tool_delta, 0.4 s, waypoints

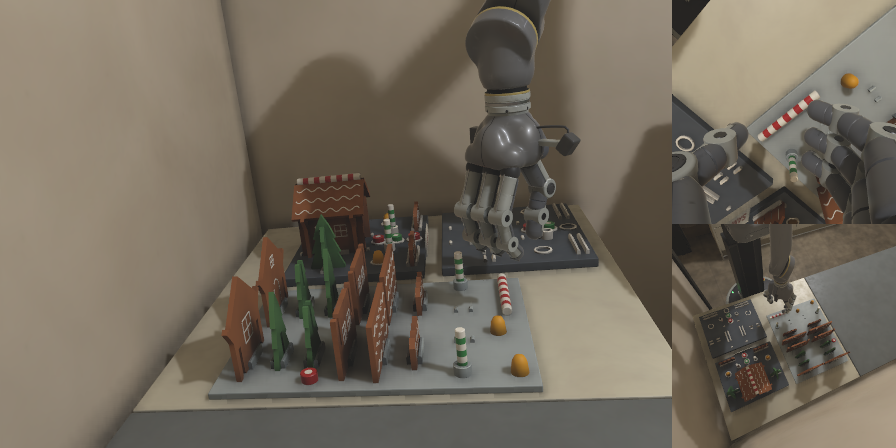R 210 335 894, -2 100 -1, -80 -2 -61, 57, tips 0 -49 176, 30 31 178, 0 31 178, -30 31 178. Base. Camera 446, -4 30 95, 99 13 0

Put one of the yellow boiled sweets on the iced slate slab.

R531566510500500500475t500520500i500493500m500493500r500493500 B500500500
